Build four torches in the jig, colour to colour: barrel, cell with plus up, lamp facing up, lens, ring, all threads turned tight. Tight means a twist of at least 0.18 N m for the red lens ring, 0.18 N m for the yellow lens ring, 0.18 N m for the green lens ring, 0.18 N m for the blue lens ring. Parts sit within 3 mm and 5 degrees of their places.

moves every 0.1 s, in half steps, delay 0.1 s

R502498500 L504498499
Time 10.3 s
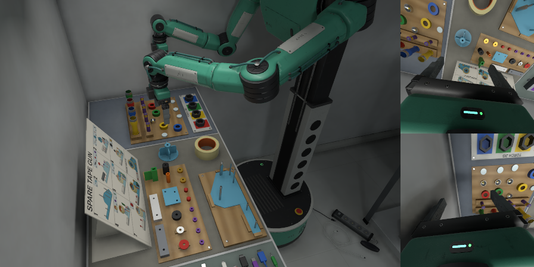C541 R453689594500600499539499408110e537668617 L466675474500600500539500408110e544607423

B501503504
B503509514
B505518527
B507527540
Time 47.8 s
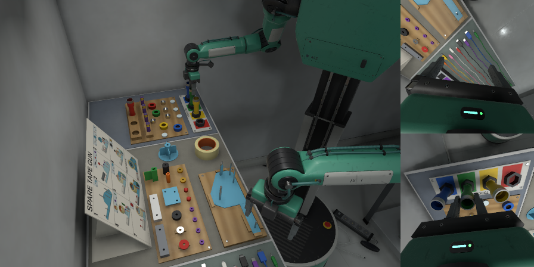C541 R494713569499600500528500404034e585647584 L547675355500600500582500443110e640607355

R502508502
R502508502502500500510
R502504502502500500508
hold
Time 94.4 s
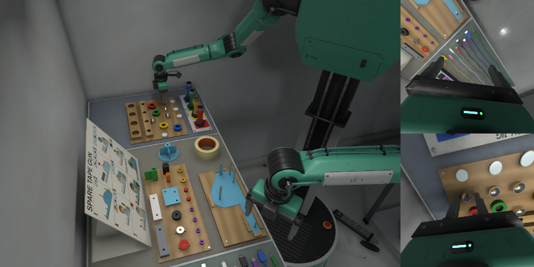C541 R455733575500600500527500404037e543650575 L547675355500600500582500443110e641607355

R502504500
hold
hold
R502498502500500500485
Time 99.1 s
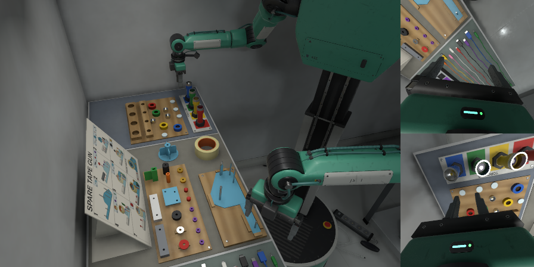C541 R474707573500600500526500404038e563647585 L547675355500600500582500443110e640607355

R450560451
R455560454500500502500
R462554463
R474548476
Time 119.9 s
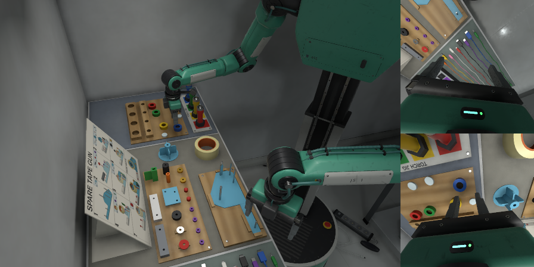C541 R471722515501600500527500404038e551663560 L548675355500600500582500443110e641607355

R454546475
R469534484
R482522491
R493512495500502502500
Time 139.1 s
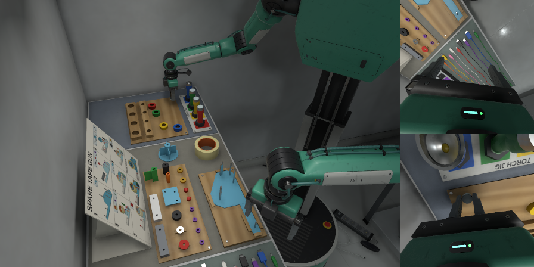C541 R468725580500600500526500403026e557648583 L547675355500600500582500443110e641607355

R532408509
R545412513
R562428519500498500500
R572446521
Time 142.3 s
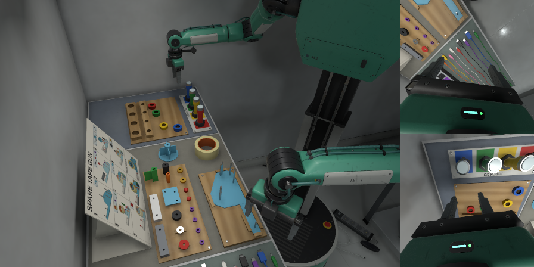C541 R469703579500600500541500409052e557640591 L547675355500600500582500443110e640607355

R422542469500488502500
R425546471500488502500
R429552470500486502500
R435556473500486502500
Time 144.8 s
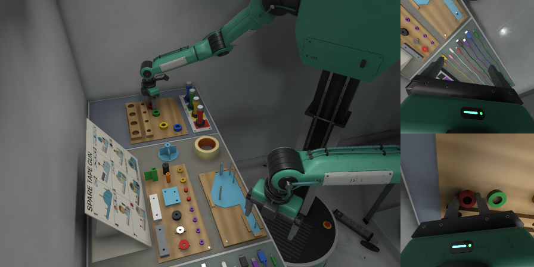C541 R440736568500600500558500418042e527646571 L547675355500600500582500443110e641607355

R515448494500474500500
R536432482500468500504
R556428471498466498500
R573436462498466498500
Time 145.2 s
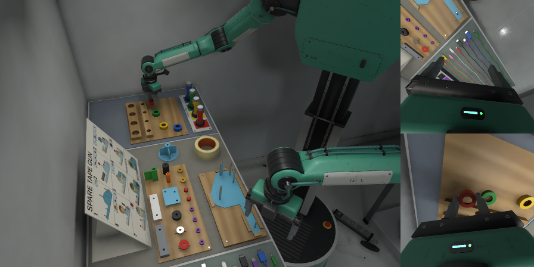C541 R447722564500600500575500434041e535642581 L547675355500600500582500443110e641607355

R582448457500466498500
R588460454500466498500
R590468452498466498500
R590472452498468498500
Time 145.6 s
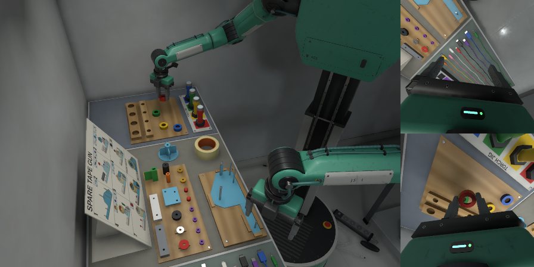C541 R462713555500600500588501452041e548638590 L547675355500600500582500443110e641607355

R594474453500468498500
R594476453500468500500e548488521
R592476454498468500500e543488518
R592478454498466498500e535484519
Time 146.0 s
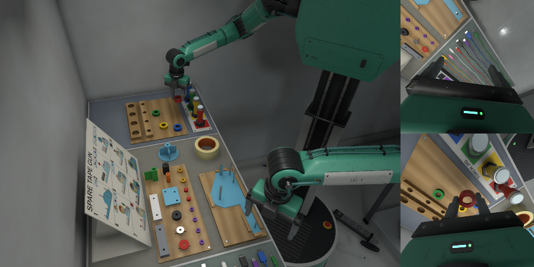C541 R481707545499600500597501475041e559634595 L547675355500600500582500443110e641607355

R588482456500466498500
R577488462500468498500
R564494468500470500500
R545502479500480500500
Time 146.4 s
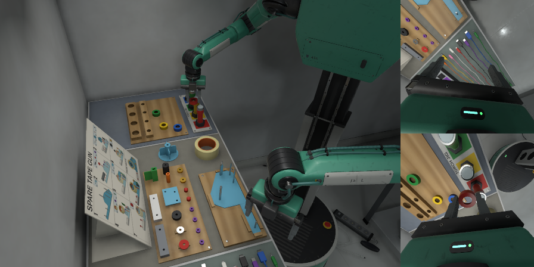C541 R499704535500600500600500500041e564630599 L547675355500600500582500443110e640607355

R528506488
R515506494
R508504497
R504502501
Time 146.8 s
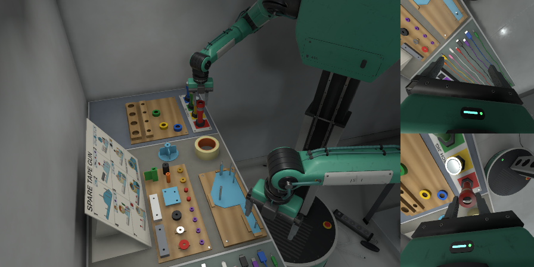C541 R504705532500600500600500506041e565630599 L547675355500600500582500443110e640607355

hold
hold
hold
R502498500
R500498500
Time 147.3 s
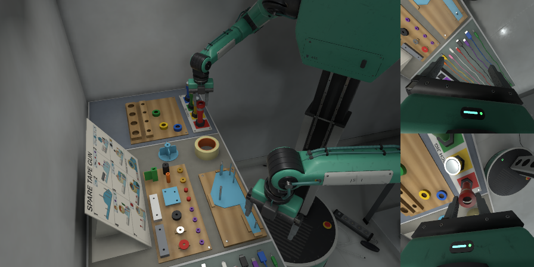C541 R504705532500600500600500506041e565630599 L547675355500600500582500443110e640607355

R498498502
R500500502
R502502502
R502506500
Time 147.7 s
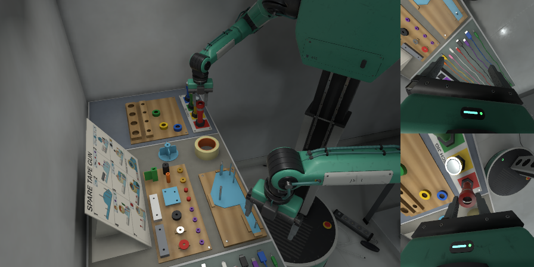C541 R503706532500600500600500506041e565630599 L547675355500600500582500443110e640607355

R502508500
R502510500
R504508499
hold
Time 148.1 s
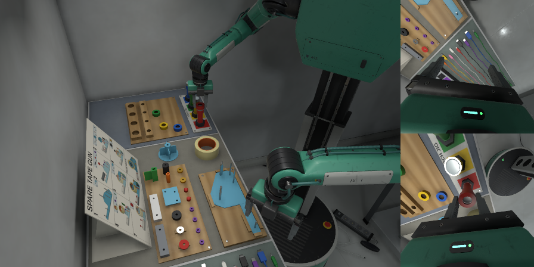C541 R503708532500600500600500506041e565631598 L547675355500600500582500443110e640607355

hold
hold
R502500502500506500500
R504502499500518500500
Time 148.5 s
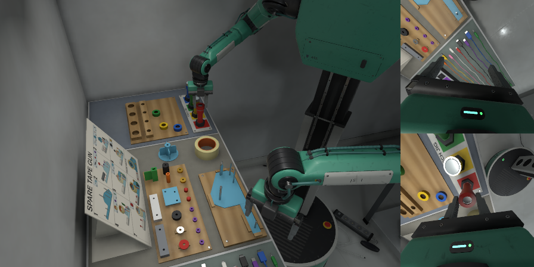C541 R503709532500600500600500504042e565632598 L547675355500600500582500443110e640607355

R504502499500546500500e535540474
R504500499500576500500
R504502499500594500500
R504502499500602500500
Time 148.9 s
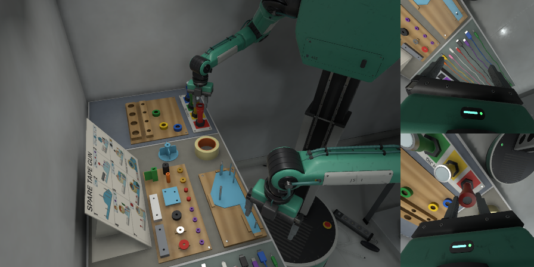C541 R504709532500600500589500455041e575642590 L547675355500600500582500443110e640607355

R504502499500604500500e560572426
R502502500500606500500
R502502500500606500500
R500502500500606502500
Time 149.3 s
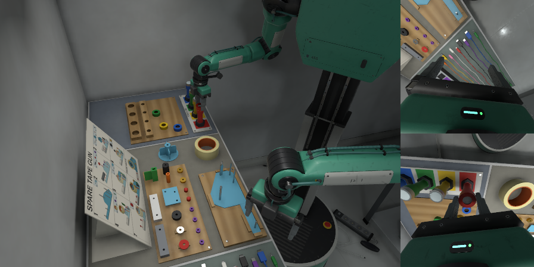C541 R504709532500600500530500405041e586657573 L548675355500600500582500443110e640607355

R500502500500606502500
R500502500500606500500
R500502500500604500500
R500502500498598502500
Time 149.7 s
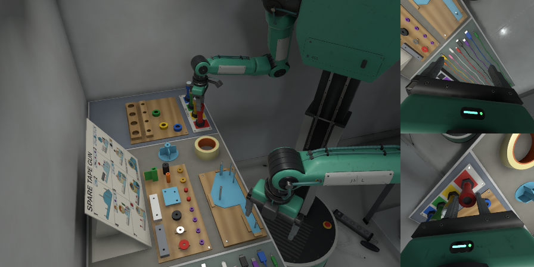C541 R504709532501600501453501412041e593667552 L548675355500600500582500443110e640607355

R500502500498568502500
R500502500500534502511
R500500502
R500498502498500500500
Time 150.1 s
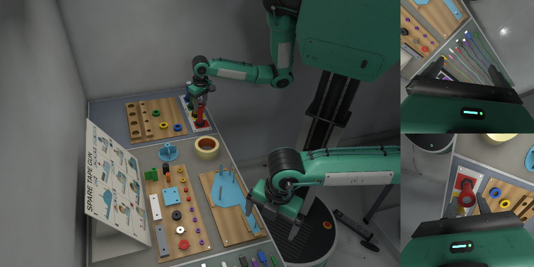C541 R504709532500600501427501431052e594671542 L548675355500600500582500443110e640607355

R500496502498496500500
hold
hold
hold
hold
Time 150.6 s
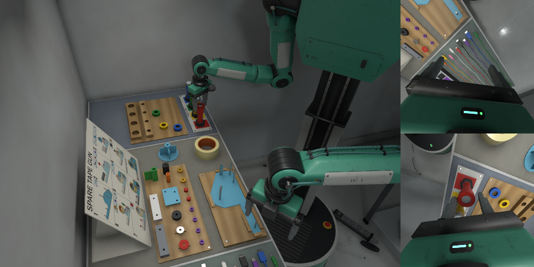C541 R504709532500600500429500430052e594670543 L547675355500600500582500443110e640607355

hold
hold
hold
R502500502
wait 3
R504498501500454500500
R504498501500408500500
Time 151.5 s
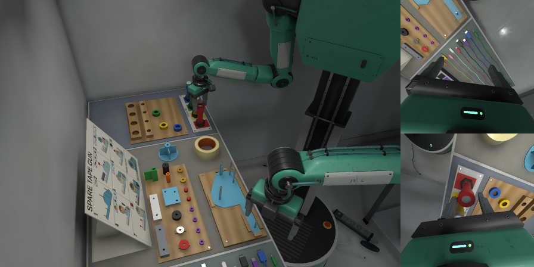C541 R504709532500600500439500421052e594669547 L547675355500600500582500443110e640607355

R505498503500394500500
R503498504500392500500
R502498502498392500500
R502498500498392498500
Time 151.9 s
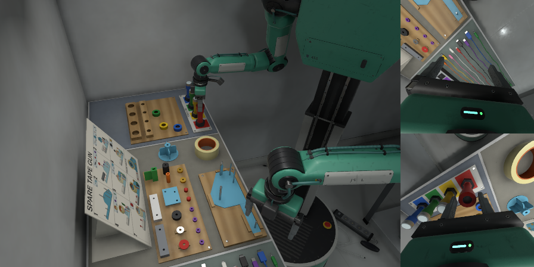C541 R504709532499600500516500401052e588659570 L548675355500600500582500443110e640607355

R502498500500392498500
R502498502500392500500
R502498502498392500500e444434571
R502496502498392500500
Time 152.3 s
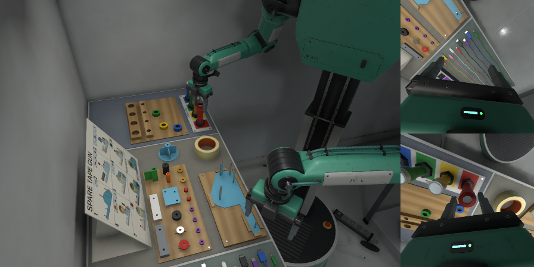C541 R503709532500600500584500446052e576644588 L547675355500600500582500443110e640607355

R502496502498392500500
R504498501500392500500
R504498501500394498500e425428538
R502496500498400498500e452458519
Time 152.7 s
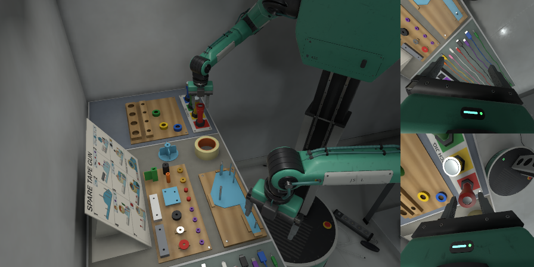C541 R503709532500600500597500526052e561627600 L547675355500600500582500443110e640607355

R502498500498434500500e483486505
R504498501500476500484
R504496501500536500500
R502498500500586502500e562566468
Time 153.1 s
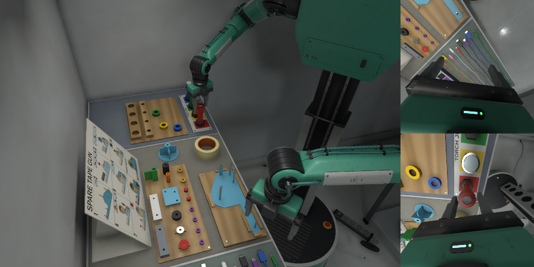C541 R503709532501600500591500542041e561627600 L547675355500600500582500443110e641607355

R502498500500606502500
R502498500500610502500e570580443
R500500500500610502494
R500500500500608502500e561576426
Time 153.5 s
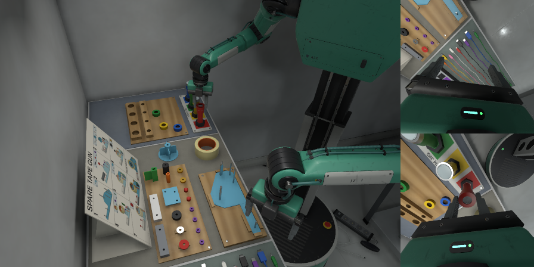C541 R504709532500600500593500463041e577644588 L548675355500600500582500443110e640607355

R500500500500610502500
R500500500502608502500
R500500500502608502500
R500500500500610502500
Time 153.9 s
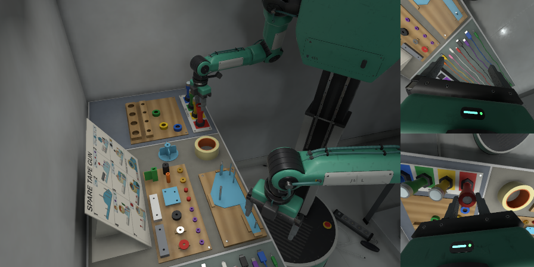C541 R504709532500600500534500406041e588659570 L547675355500600500582500443110e640607355

R500500502500608502500e536554391
R500500502500610502500
R500500500500608502500
R500500500500602502500
